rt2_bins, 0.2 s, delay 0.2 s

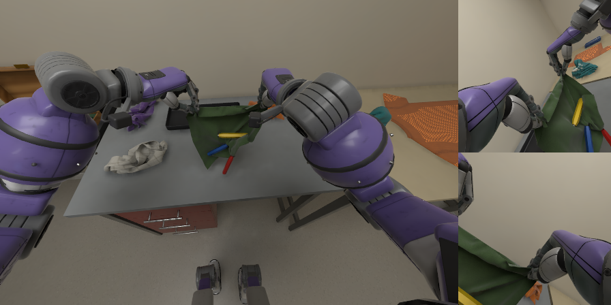R 483 -128 1083, 47 0 -88, 88 0 47, 0, tips 14 39 125, 22 49 125, 4 50 125, -13 47 122. L 478 60 1083, 27 -33 -90, -58 69 -43, 0, tips 15 -39 125, 25 -49 125, 8 -50 125, -10 -43 56. Base. Head -5 55. Camera 142 -7 1342, 57 -5 -82, -9 -100 0

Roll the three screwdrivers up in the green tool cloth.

0 128 128 128 128 128 128 255 128 128 128 128 128 128 128 128 128 128 128 128 128 128 128 128 128 128 255 128 128 128 128 128 128 128 128 128 128 128 128 128 128 128 128 128
